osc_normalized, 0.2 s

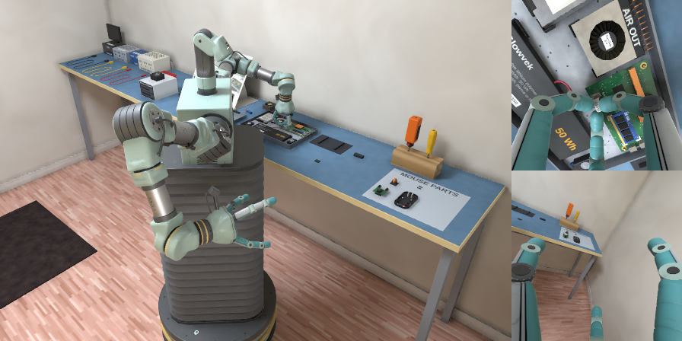R 177 -486 1100, 88 47 -8, 47 -88 -4, 142, tips 0 -82 147, 71 41 147, -71 41 147. L 345 529 852, 0 11 -99, 67 74 8, 10, tips 0 12 133, 11 -7 133, -12 -7 134. Base. Camera 137 -1358 1788, 3 84 -53, 100 -4 -1

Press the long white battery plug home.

[0.000, 0.000, 0.000, 0.000, 0.000, 0.000, -1.00, 0.000, 0.000, 0.000, 0.000, 0.000, 0.000, 0.000, 0.000, 0.000, 0.001, 0.003, -0.003, -0.021, 0.003, -0.020, 1.00, 0.000, 0.000, 0.000, 0.000, 0.000, 0.000, 0.000, 0.000, 0.000, 0.000, 0.000, 0.000]
